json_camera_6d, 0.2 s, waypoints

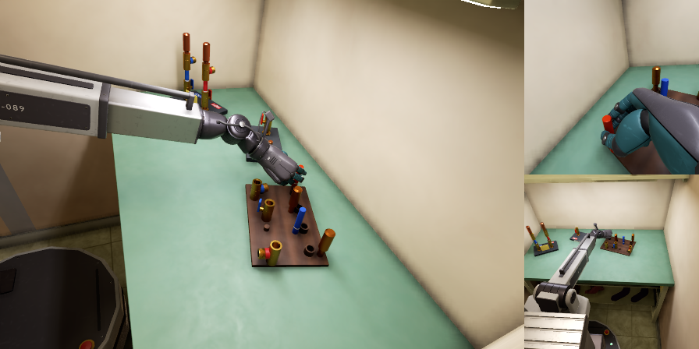R 108 -7 859, 53 28 80, 56 60 -58, 11, tips 16 34 122, 24 60 122, 7 60 123, -8 30 75, -17 32 67. Base. Camera 605, 15 -76 -64
{"arm": {"position": [0.108, -0.007, 0.859], "rotation": [0.637, -0.754, -0.162, 0.558, 0.596, -0.577], "gripper": 0.011, "thumb": [0.016, 0.034, 0.122], "index": [0.024, 0.060, 0.122], "middle": [0.007, 0.060, 0.123], "ring": [-0.008, 0.030, 0.075], "little": [-0.017, 0.032, 0.067]}, "base": [0.000, 0.000, 0.000]}

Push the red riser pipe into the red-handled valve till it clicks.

{"arm": {"position": [0.108, -0.007, 0.859], "rotation": [0.637, -0.754, -0.162, 0.558, 0.596, -0.577], "gripper": 0.000, "thumb": [0.016, 0.044, 0.119], "index": [0.023, 0.056, 0.122], "middle": [0.006, 0.050, 0.119], "ring": [-0.008, 0.029, 0.071], "little": [-0.015, 0.031, 0.063]}, "base": [0.000, 0.000, 0.000]}
